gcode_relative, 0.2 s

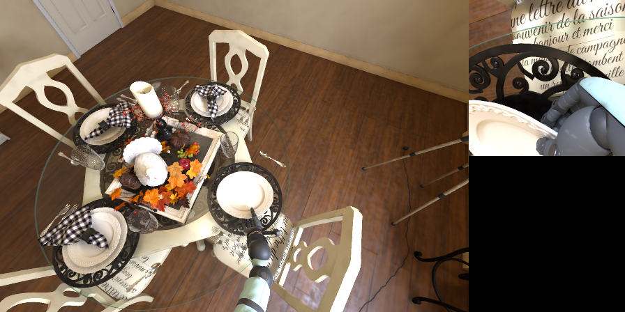R 472 -41 77, 93 28 -25, -22 -13 -97, 2, tips 15 43 121, 21 59 124, 5 61 126, -12 57 122, -30 56 109. Base. Head 9 62. Camera 263 10 979, 47 7 -88, 15 -99 0

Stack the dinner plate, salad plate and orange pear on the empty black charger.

G91 G1 X0.9 Y-0.3 Z-12.1 A-1.5 B4.9 C0.0 S0.0
M100 (ring) -0.1 -1.1 -0.1
